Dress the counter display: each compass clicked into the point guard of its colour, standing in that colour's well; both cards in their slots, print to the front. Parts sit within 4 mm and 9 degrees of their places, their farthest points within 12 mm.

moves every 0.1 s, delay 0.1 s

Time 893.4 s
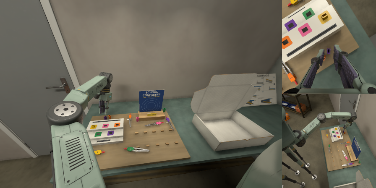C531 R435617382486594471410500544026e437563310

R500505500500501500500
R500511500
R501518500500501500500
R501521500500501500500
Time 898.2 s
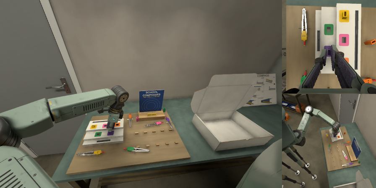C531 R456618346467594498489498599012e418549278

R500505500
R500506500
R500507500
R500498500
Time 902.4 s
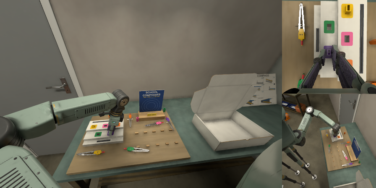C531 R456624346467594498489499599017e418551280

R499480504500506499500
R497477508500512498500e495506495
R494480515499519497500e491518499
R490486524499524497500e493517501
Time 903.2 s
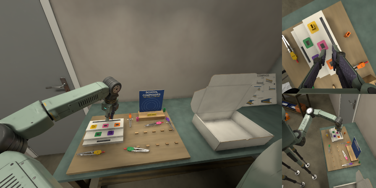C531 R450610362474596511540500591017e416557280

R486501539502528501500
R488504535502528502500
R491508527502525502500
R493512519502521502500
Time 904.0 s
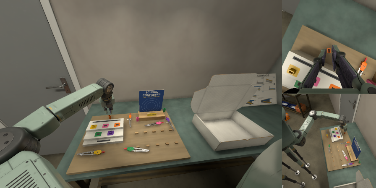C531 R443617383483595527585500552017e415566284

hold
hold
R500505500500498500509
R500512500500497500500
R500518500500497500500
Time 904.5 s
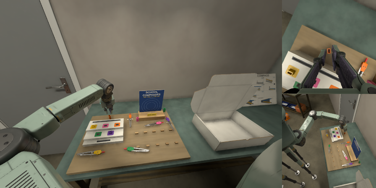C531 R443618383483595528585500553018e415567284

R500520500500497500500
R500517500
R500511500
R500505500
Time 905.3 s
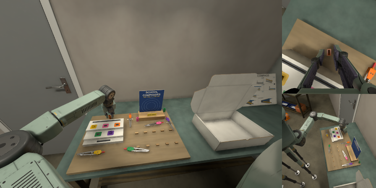C531 R443627383482595527582500557026e414571285

hold
hold
hold
R500500500500500500495
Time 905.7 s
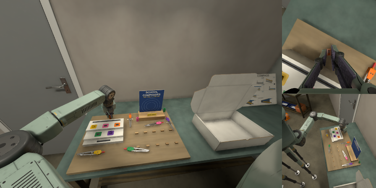C531 R443627383482595527582500557012e414571285

hold
R500500500500500500504
hold
hold
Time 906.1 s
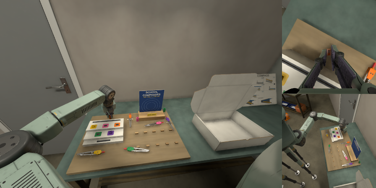C531 R443627383482595527582500557012e414571285

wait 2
R500494500
R500488500499501500500
R501483498498506500500
R502481497497512500500
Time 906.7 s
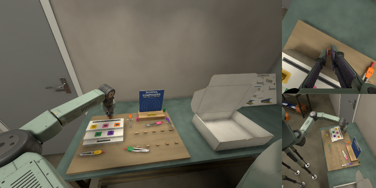C531 R442624383482595526583500556012e414569285

R503482496495518500500
R505484494494522500500
R506486493494525500500
R507487491494525499500
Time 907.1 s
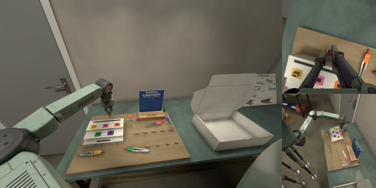C531 R444617381488596524594503533012e415567284

R508488490495525499500
R509488489496526499500
R510489487496527498500
R510490487497525498500
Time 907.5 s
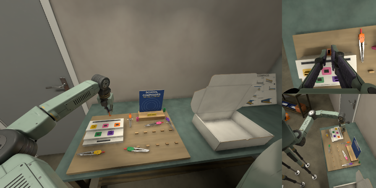C531 R447611376497598520600504494012e414566282

R510492486498526498500
R511493486498526498500
R511494486499526497500e496510497
R511495486499526497500e496512497
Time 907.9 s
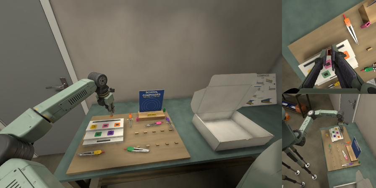C531 R452607370507599515590500456012e412568280

R510497487500526497500
R510499488500526496500
R509501488501525496500
R508503489502525496500
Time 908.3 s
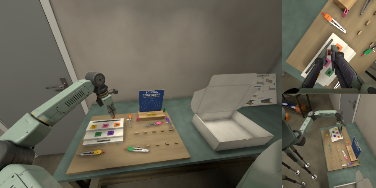C531 R457606364517598510566496425012e411573279

R507505491503525495500
R507507492503526495500
R505508494503523496500
R504509495503519496500
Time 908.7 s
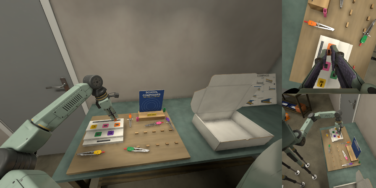C531 R460608360527596506532497405012e410579278

R503511497502513497500
R502511498502507498500
R501507499501503499500
hold
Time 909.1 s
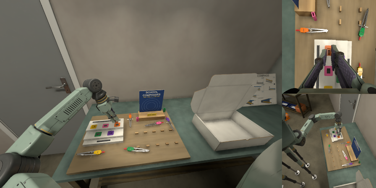C531 R461612359532595503512499401012e409585278

hold
hold
hold
R500502500
R500504500
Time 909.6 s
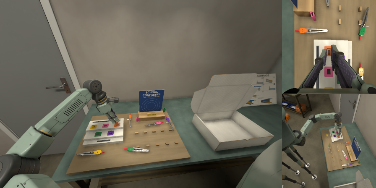C531 R461613358533595503511499401012e409586278

R499505500
R499505500
R500505500
R500505500
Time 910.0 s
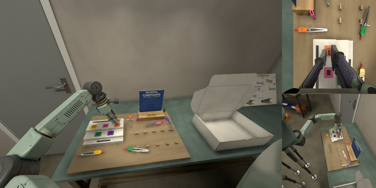C531 R461615358533595503511499401012e409587278

R500505500
R500505500
R500505500
R500505500
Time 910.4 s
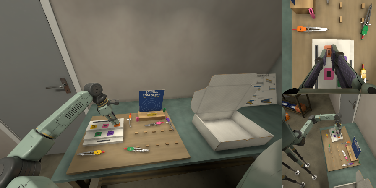C531 R461617358533595503511499401012e409588277

R500505500
R500505500
R500505500
R500504500
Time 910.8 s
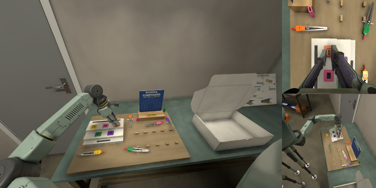C531 R461619359533594503511499401012e409589277

hold
hold
hold
R500500500500500500510
R500500500500500500505
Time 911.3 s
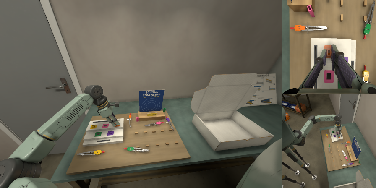C531 R461620359533595503511499401012e409590277

hold
hold
hold
hold
R500494500500500500509
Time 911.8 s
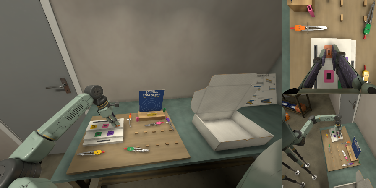C531 R461620359533595503511500401017e409590277

R501487501
R506478504500498500500
R514474508500495500500
R529479517500493501500
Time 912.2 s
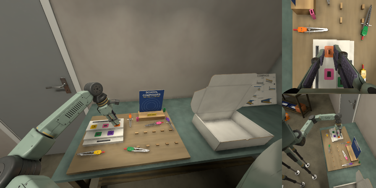C531 R462614359533595504512499401026e409586278

R543488526500491501500
R551497530500491500500
R551504531501491500500
R544512527501491500500
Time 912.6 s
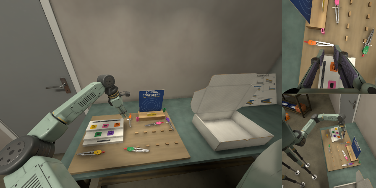C531 R479608369531595507524499403026e416580291

R534517520501491499500
R520519512501494499500
R508516505501497500500
R502509501
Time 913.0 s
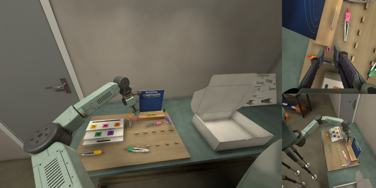C531 R494615378530595511535500406026e423580301

R500503500
hold
hold
R500503500
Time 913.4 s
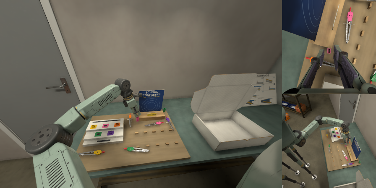C531 R494617378530595512536500407026e423581301

R500507500
R500513500500499500500
R500516499
R500514499
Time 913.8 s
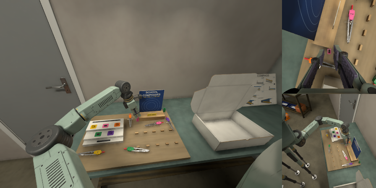C531 R494621378530595512537500407026e423582300

R499509500
R499505500e499506499
Re500504500
hold
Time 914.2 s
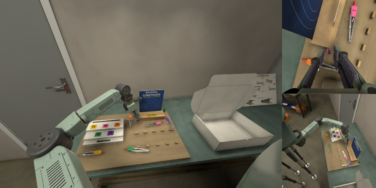C531 R494625378530595512537500407026e422585300

hold
hold
R500502500
R500505500
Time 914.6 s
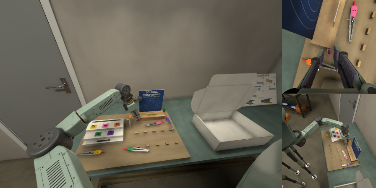C531 R494624378530595512537500407026e422585300

R500506500
R500505500
R500503500
hold
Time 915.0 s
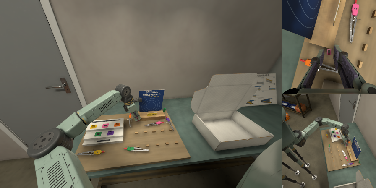C531 R494626378530595512537500407026e422586300

hold
hold
R500500500500500500483
hold
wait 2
